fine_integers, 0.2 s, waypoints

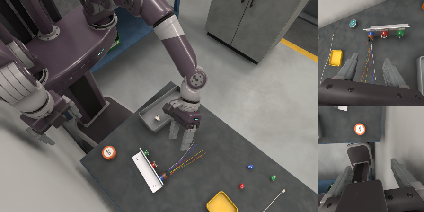R 330 -249 221, 0 0 -100, 0 -100 0, 94. L 618 -55 113, 21 -62 -75, -82 31 -49, 60. Camera 688 -264 754, -28 38 -88, 82 58 -1
32958,-24947,22062,-31407,4,39,9400,61842,-5544,11282,14377,-24206,10330,6042

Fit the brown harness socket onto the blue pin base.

33035,-24972,22035,-31415,-2,17,9400,61813,-5253,11406,14365,-24220,10194,6042
